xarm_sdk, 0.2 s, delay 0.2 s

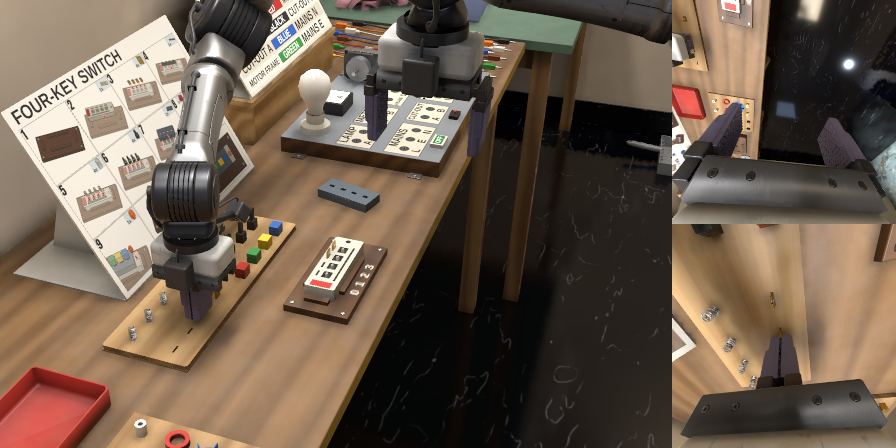R 471 -335 834, -1 0 -100, 0 100 0, 1. L 477 -39 1141, 0 0 -100, 0 100 0, 94. Base. Camera 1263 150 1528, -80 -29 -53, -35 94 0
right.set_servo_cartesian([470.6, -334.6, 833.9, -179.9, -0.3, -179.9])
right.set_gripper_position(6)
left.set_servo_cartesian([476.8, -39.0, 1141.2, 180.0, 0.0, -180.0])
left.set_gripper_position(850)
base.move(0.0, 0.0, 0.0)

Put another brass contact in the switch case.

right.set_servo_cartesian([465.0, -329.8, 868.8, -179.9, -0.3, -179.9])
right.set_gripper_position(0)
left.set_servo_cartesian([476.8, -39.2, 1141.2, 180.0, 0.0, -180.0])
base.move(-0.1, 0.0, 0.0)
